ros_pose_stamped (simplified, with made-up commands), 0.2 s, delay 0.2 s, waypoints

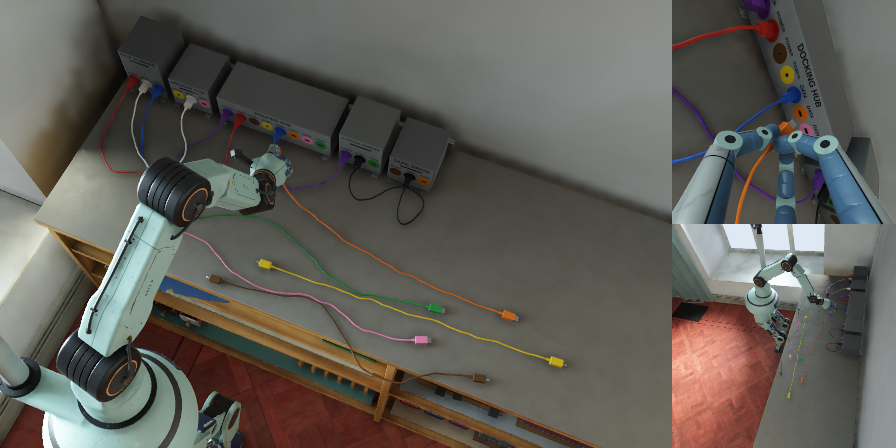R 645 -72 908, 78 17 -60, 48 -77 42, 7, tips 0 -14 146, -4 -2 135, -12 11 147. Base. Camera -202 -557 2512, 41 15 -90, 36 -93 0
pose: {position: {x: 0.6452, y: -0.0715, z: 0.9080}, orientation: {x: 0.831, y: 0.331, z: 0.442, w: 0.074}}
gripper: {position: 0.0067}
thumb: {thumb_x: 0.0000, thumb_y: -0.0136, thumb_z: 0.1459}
index: {index_x: -0.0040, index_y: -0.0018, index_z: 0.1353}
middle: {middle_x: -0.0119, middle_y: 0.0106, middle_z: 0.1468}
base: {forward: 0.0000, left: 0.0000, turn_left: 0.000}

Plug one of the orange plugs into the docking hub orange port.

pose: {position: {x: 0.6828, y: -0.0764, z: 0.8900}, orientation: {x: 0.863, y: 0.225, z: 0.436, w: 0.123}}
gripper: {position: 0.0199}
thumb: {thumb_x: 0.0000, thumb_y: 0.0144, thumb_z: 0.1287}
index: {index_x: -0.0158, index_y: -0.0091, index_z: 0.1286}
middle: {middle_x: 0.0175, middle_y: -0.0104, middle_z: 0.1242}
base: {forward: 0.0003, left: 0.0000, turn_left: 0.000}
